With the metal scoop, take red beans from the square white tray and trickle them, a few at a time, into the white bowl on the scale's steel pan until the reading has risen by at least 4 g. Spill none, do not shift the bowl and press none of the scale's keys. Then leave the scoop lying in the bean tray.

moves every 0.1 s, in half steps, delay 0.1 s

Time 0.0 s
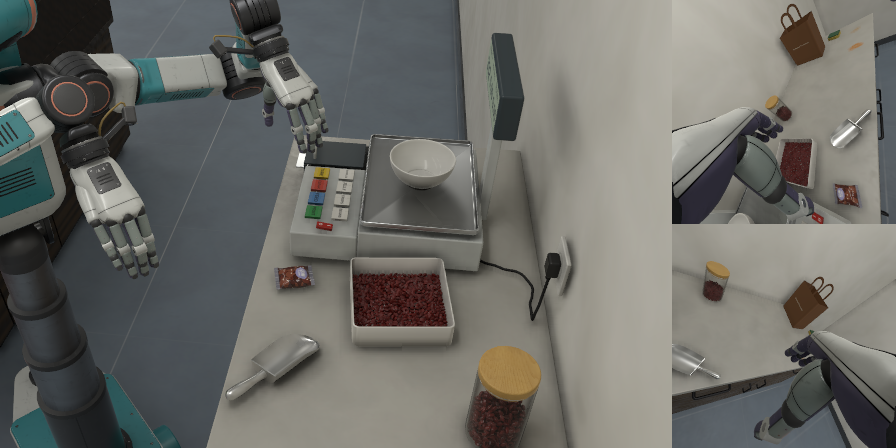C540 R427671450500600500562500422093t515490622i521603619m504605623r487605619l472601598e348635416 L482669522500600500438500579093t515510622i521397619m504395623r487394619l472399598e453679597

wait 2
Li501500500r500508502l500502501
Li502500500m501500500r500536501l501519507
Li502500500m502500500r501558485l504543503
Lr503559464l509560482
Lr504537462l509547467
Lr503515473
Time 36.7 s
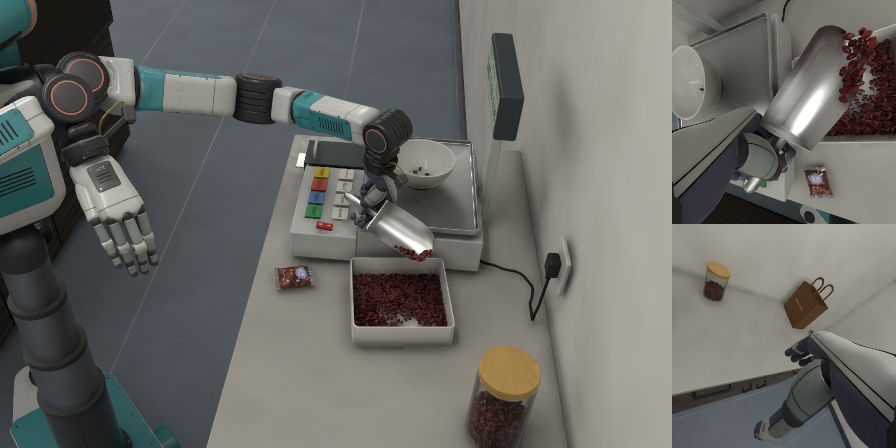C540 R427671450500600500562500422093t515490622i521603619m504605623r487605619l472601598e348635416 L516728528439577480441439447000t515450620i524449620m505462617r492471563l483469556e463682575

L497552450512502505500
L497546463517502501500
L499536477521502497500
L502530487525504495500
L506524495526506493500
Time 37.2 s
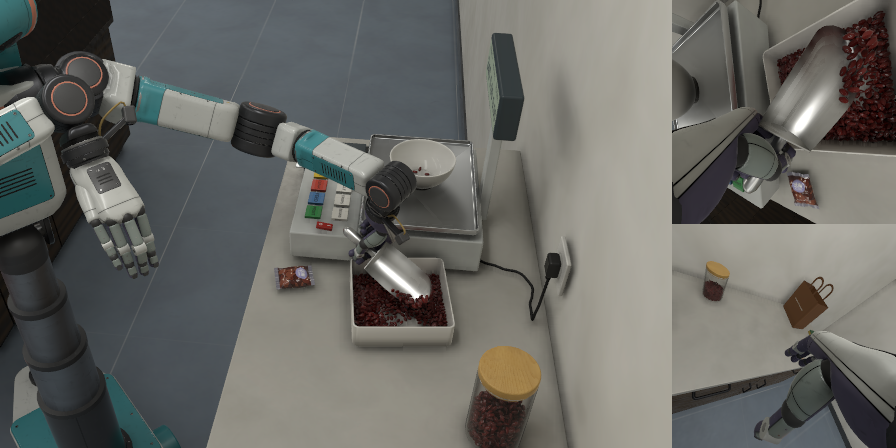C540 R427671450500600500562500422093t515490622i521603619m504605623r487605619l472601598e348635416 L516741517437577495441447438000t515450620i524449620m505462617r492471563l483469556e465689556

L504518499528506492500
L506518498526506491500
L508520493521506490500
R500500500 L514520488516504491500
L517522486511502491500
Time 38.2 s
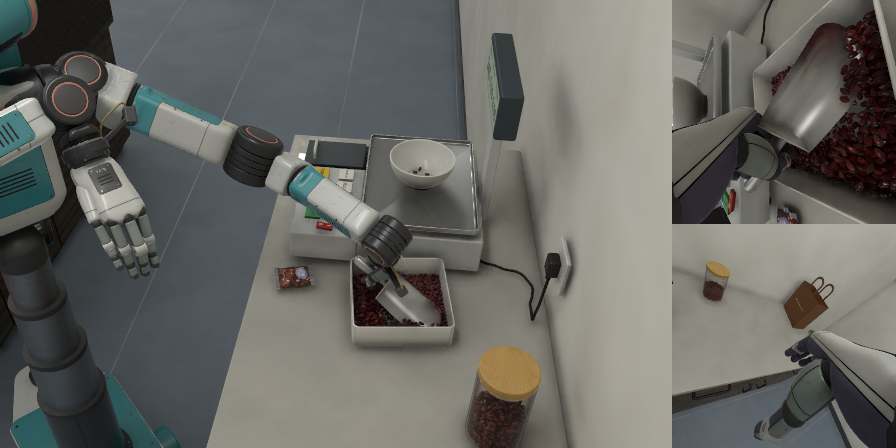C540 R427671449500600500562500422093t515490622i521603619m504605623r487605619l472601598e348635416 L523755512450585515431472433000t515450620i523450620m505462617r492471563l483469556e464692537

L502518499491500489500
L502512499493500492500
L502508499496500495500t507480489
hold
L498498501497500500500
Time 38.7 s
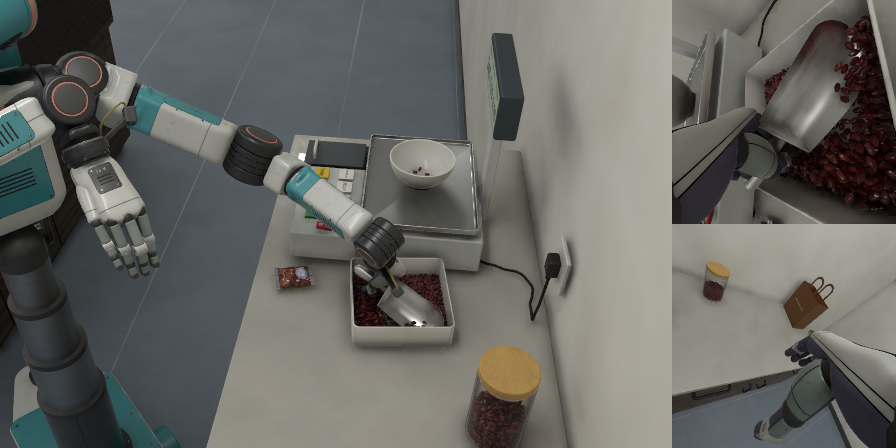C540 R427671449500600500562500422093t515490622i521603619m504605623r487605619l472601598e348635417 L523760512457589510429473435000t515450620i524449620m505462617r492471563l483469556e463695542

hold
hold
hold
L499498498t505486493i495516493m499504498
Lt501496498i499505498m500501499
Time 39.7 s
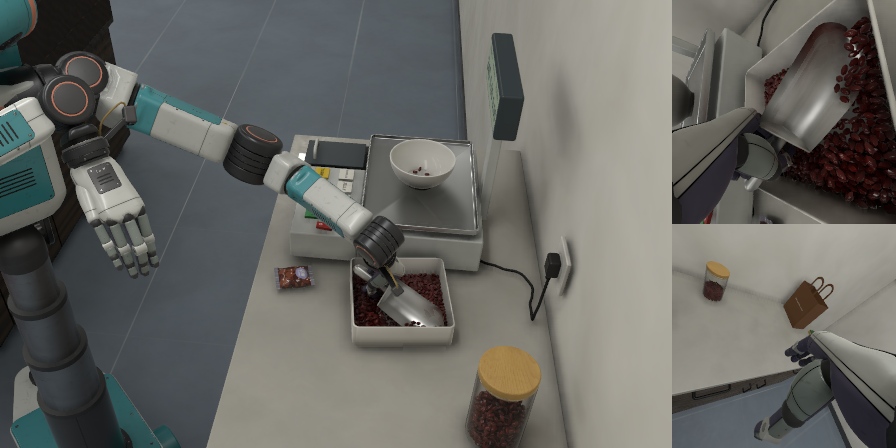C540 R427671450500600500562500422093t515490622i521603619m504605623r487605619l472601598e348635416 L523759512457590509429472435000t516451620i525446621m505461617r492471563l483469556e463695543

Lt499512502i500496501m501489503r500500503l500499504
Lt499519502i499491502m500485504r499498511l500500505
Lt498524503i499488502m501478506l500499510
Lt498518502i499485501m501478505r499499505l500500505
Lt500511500i498483499m501483502r500499505l499499507
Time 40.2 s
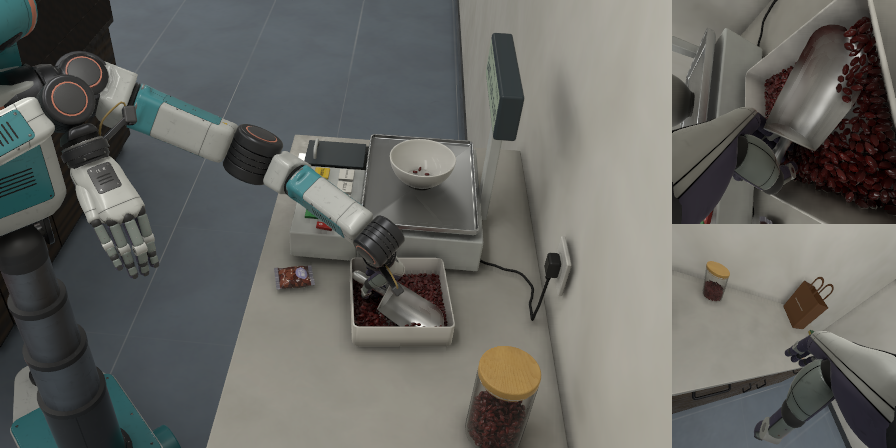C540 R427671450500600500562500422093t515490622i521603619m504605623r487605619l472601598e348635416 L523759512457590509429472435017t515470622i524434623m506442622r492470573l483469564e463695543

Lt500505500i498484498r500499503l500499506
Li499490497m500495500r500499503l500500504
Li500497498r500499502l500499502
Li501502499l500499502
Li501505501
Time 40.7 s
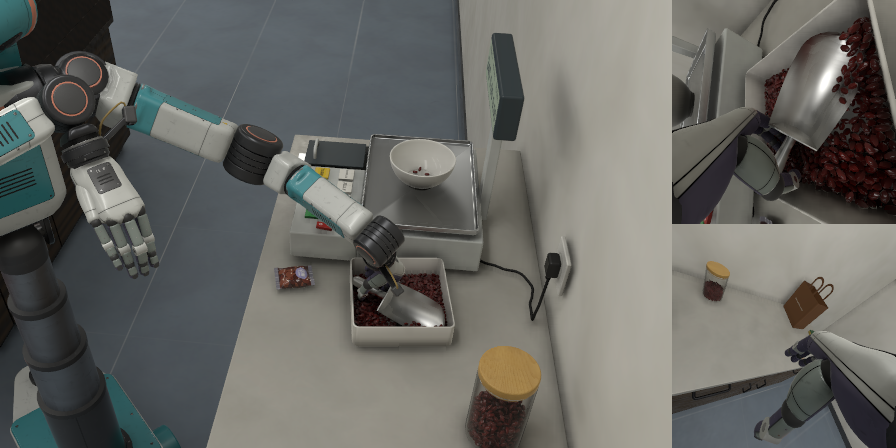C540 R427671449500600500562500422093t515490622i521603619m504605623r487605619l472601598e348635416 L523759512457590509429472435040t515478622i522418621m506428623r492469578l482468569e463695543

Li501507502
R497498503 Li501507502
L500500500
L500500497
Li501502500
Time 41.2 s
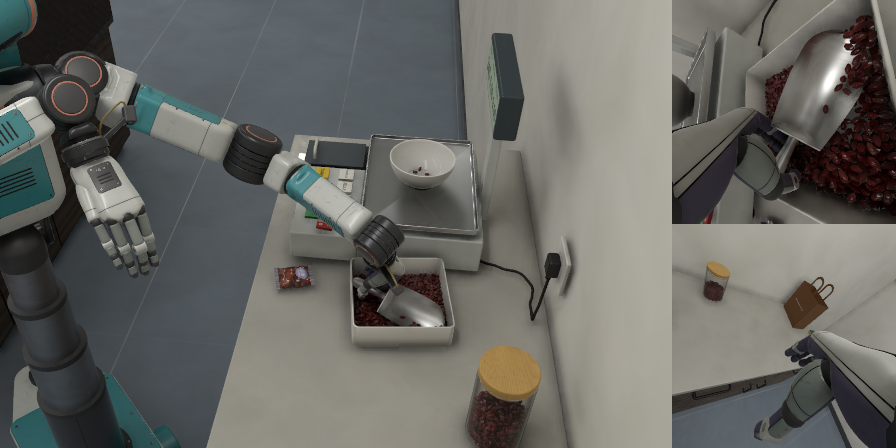C540 R427671450500600500562500422093t515490622i521603619m504605623r487605619l472601598e348635416 L523759512457590509429472435035t515478622i523427623m506428623r492468578l482468570e463695543

hold
hold
L500498500
L500496500
L503492500
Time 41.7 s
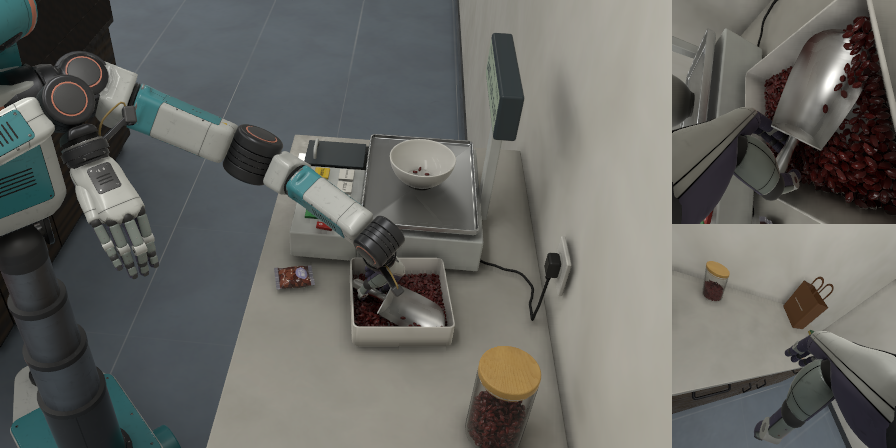C540 R427671450500600500562500422093t515490622i521603619m504605623r487605619l472601598e348635416 L523759512457590509429472435035t515478622i524428623m506428623r492468578l482468570e463695543

L507484499
L510476499
L511468498i499500500
L511460498i499499500
L506452498
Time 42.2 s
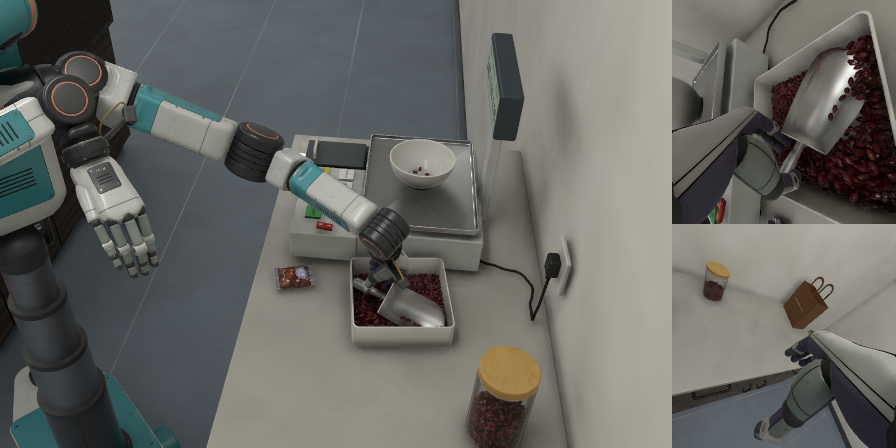C540 R427671450500600500562500422093t515490622i521603619m504605623r487605619l472601598e348635416 L526753511457590509429472435035t515478622i524428623m506428623r492468578l482468570e464692542

L497444500
L489434502
L481430503e509478532
L474428504e509476535
L470428502e509470535
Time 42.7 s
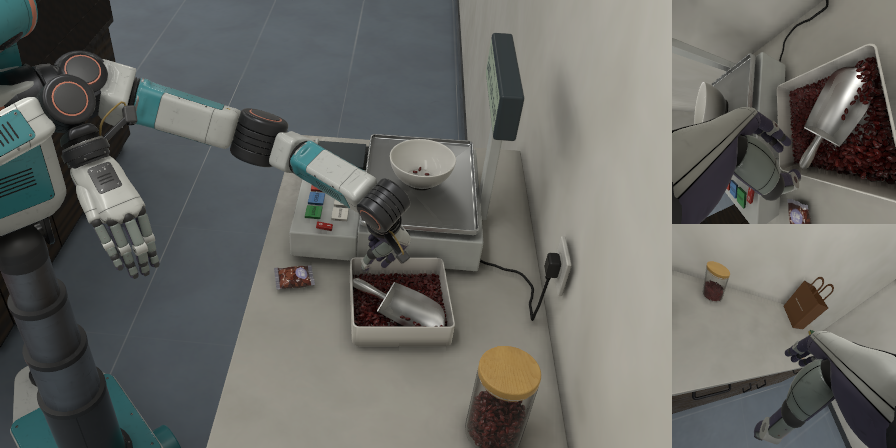C540 R427671449500600500562500422093t515490622i521603619m504605623r487605619l472601598e349635416 L524736511457590509429473435035t515478622i523427623m506428623r492468578l482468570e466687547

L473436502e512454532
L480450504e512448526
L487468503e509462516
L491482502e505476509
L497492503
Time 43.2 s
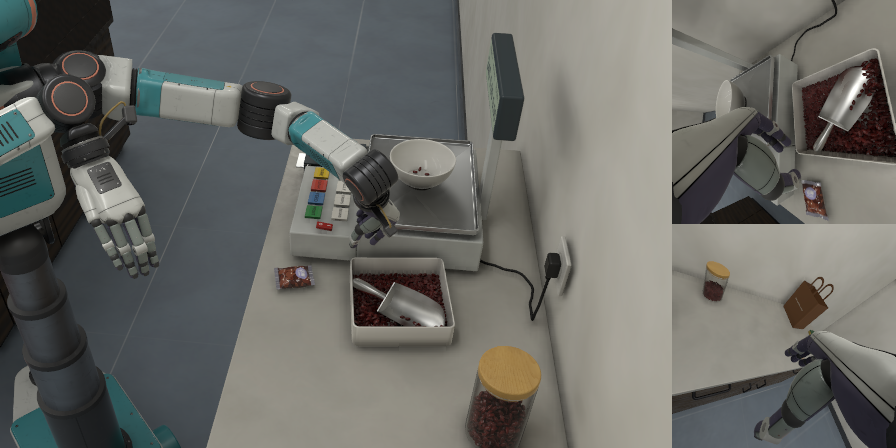C540 R427671450500600500562500422093t515490622i521603619m504605623r487605619l472601598e348635417 L518723512457590509429473435035t515478622i523427623m506428623r492468578l482468570e468677555

L498496501
hold
L499500498
hold
hold
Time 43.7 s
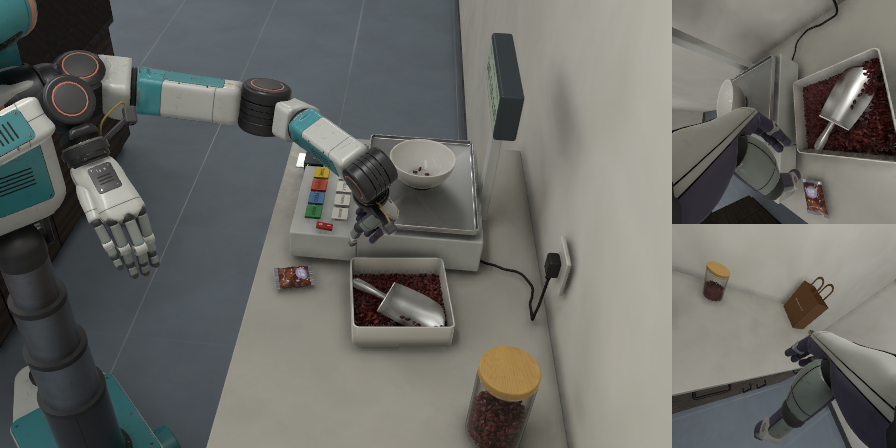C540 R427671450500600500562500422093t515490622i521603619m504605623r487605619l472601598e348635416 L517722512457590509429472435035t515478622i523427623m506428623r492468578l482468570e469675556

L500498500
hold
hold
hold
hold
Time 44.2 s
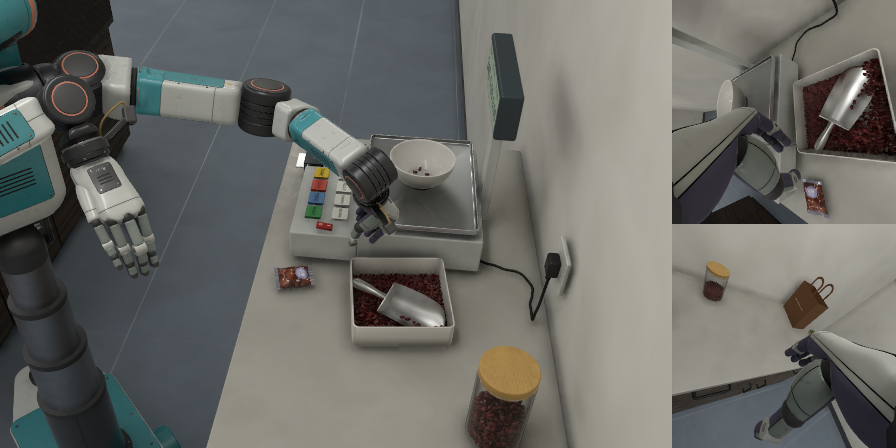C540 R427671450500600500562500422093t515490622i521603619m504605623r487605619l472601598e348635416 L517722512457590509429472435035t515478622i523427623m506428623r492468578l482468570e469675556

hold
hold
hold
hold
hold
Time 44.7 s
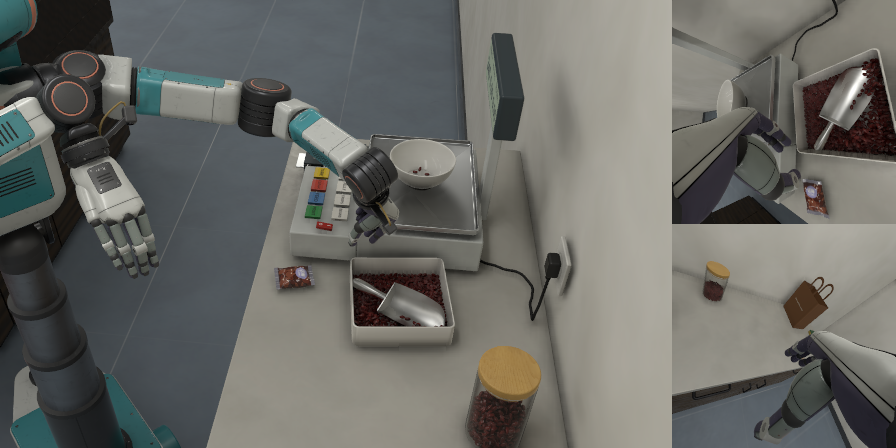C540 R427671450500600500562500422093t515490622i521603619m504605623r487605619l472601598e348635416 L517722512457590509429472435035t515478622i523427623m506428623r492468578l482468570e469675556

hold
hold
R498498501
hold
R499500498
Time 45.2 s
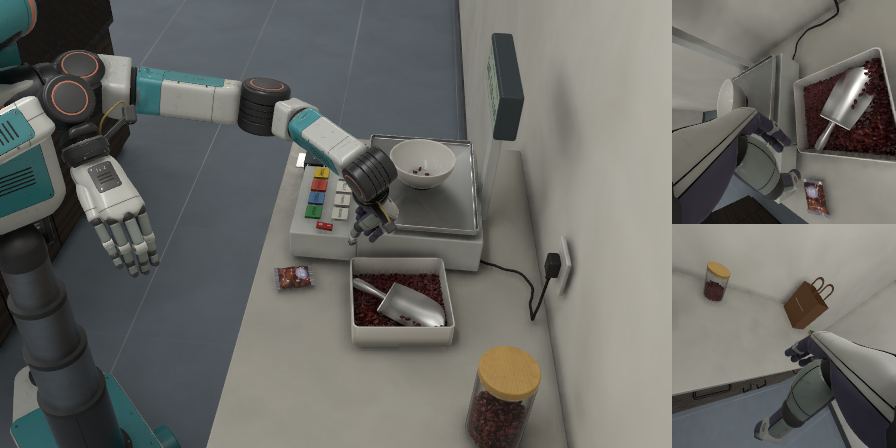C540 R427671450500600500562500422093t515490622i521603619m504605623r487605619l472601598e349635417 L517722512457590509429472435035t515478622i523427623m506428623r492468578l482468570e468675556

L500500497
hold
hold
hold
R500500500
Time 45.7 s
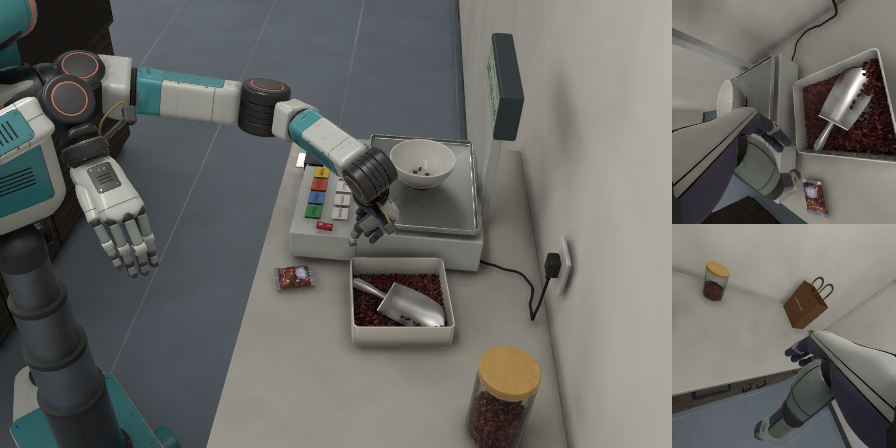C540 R427671450500600500562500422093t515490622i521603619m504605623r487605619l472601598e348635416 L517722512457590509429472435035t515478622i523427623m506428623r492468578l482468570e469675555

hold
hold
hold
hold
hold
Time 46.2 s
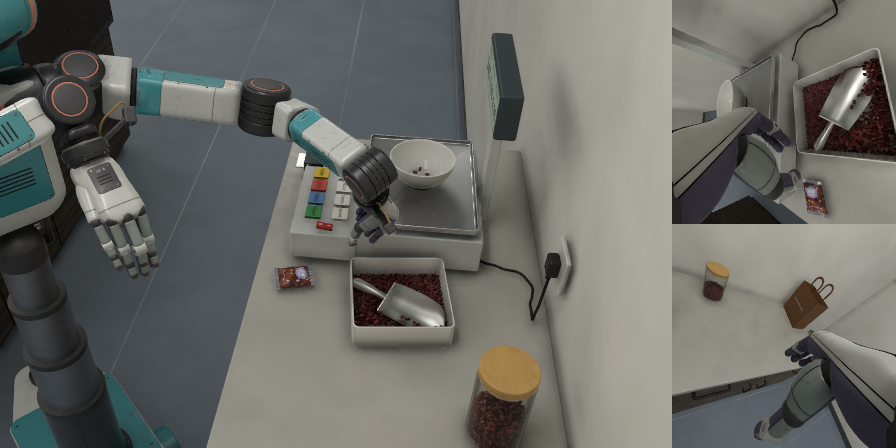C540 R427671449500600500562500422093t515490622i521603619m504605623r487605619l472601598e348635416 L517722512457590509429472435035t515478622i523427623m506428623r492468578l482468570e469675556

R498498501
hold
hold
hold
hold
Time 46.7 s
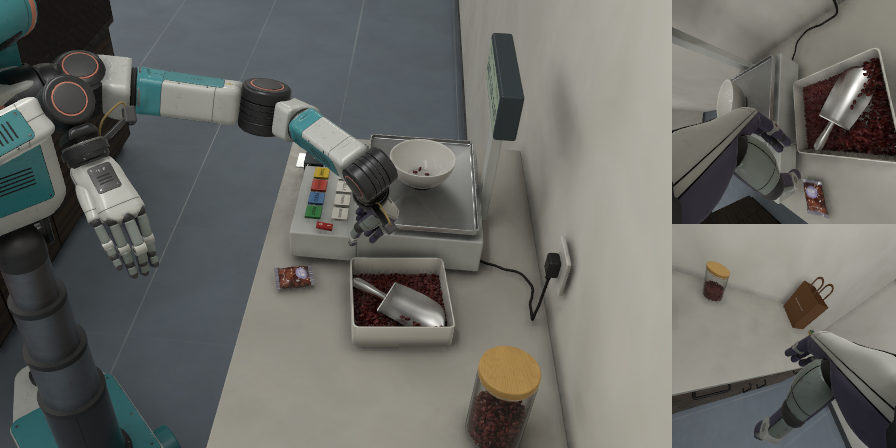C540 R427671450500600500562500422093t515490622i521603619m504605623r487605619l472601598e348635416 L517722512457590509429472435035t515478622i523427623m506428623r492468578l482468570e469675556

hold
R497498503
L500498500
hold
hold
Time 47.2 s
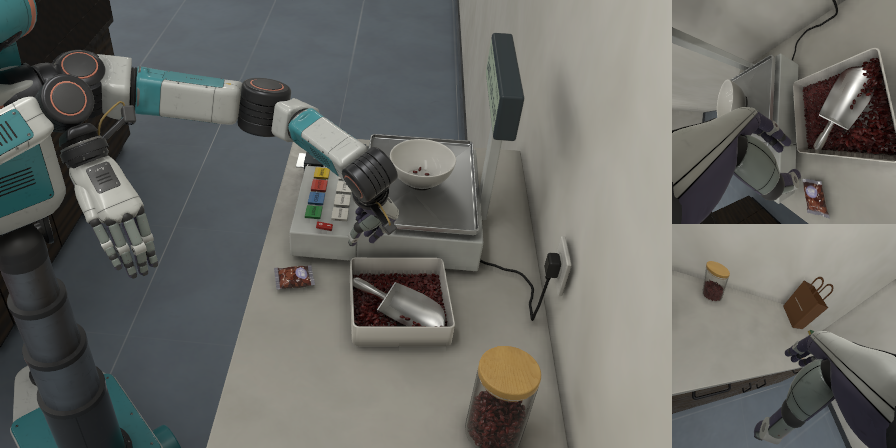C540 R427671450500600500562500422093t515490622i521603619m504605623r487605619l472601598e348635416 L517722512457590509429472435035t515478622i523427623m506428623r492468578l482468570e468675556

hold
hold
hold
hold
hold
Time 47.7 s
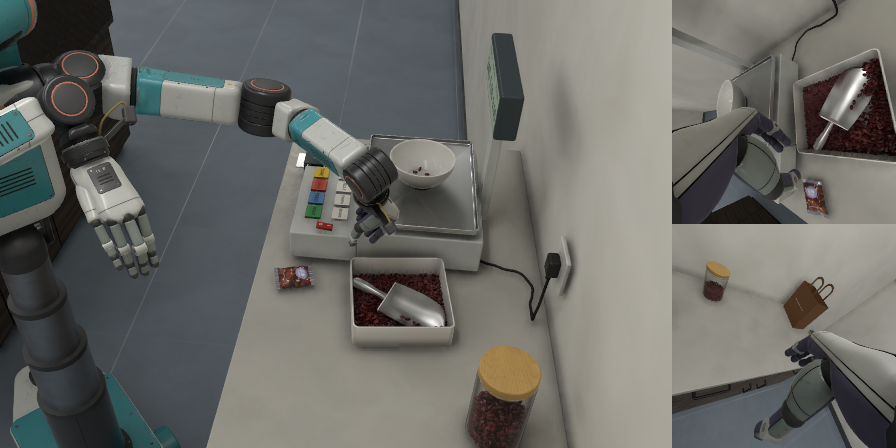C540 R427671450500600500562500422093t515490622i521603619m504605623r487605619l472601598e348635416 L518722512457590509429472435035t515478622i523427623m506428623r492468578l482468570e469675555

hold
hold
hold
hold
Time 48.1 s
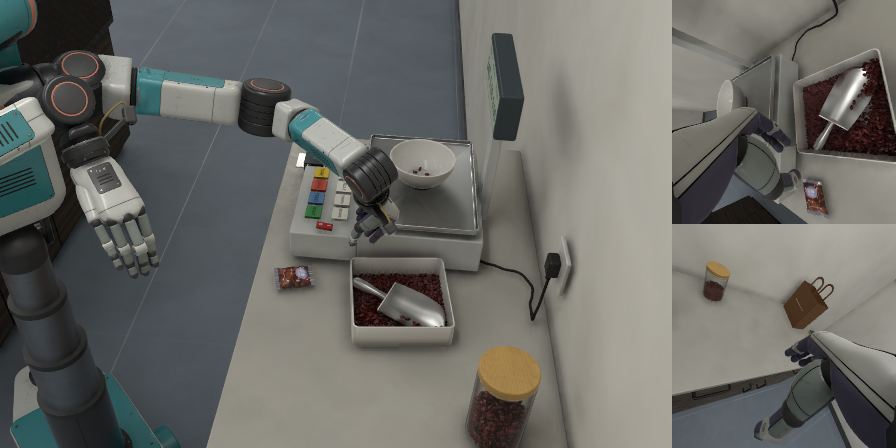C540 R427671450500600500562500422093t515490622i521603619m504605623r487605619l472601598e348635416 L518722512457590509429472435035t515478622i523427623m506428623r492468578l482468570e469675555

hold
hold
hold
hold
hold
hold
hold
R497498503
L498498501
L500500497
hold
hold
L498498501
hold
hold
hold
hold
hold
hold
hold
hold
hold
hold
hold
L498498504
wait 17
R498498501
hold
R499500498
hold
hold
hold
hold
R500500500
L498498504
hold
hold
hold
hold
hold
R498498501
hold
hold
hold
hold
R500500500 L500500500
R502500499
hold
hold
L498498501
hold
hold
hold
hold
hold
hold
hold
hold
hold
hold
hold
hold
R497498503 L498498501
hold
L500500494
done
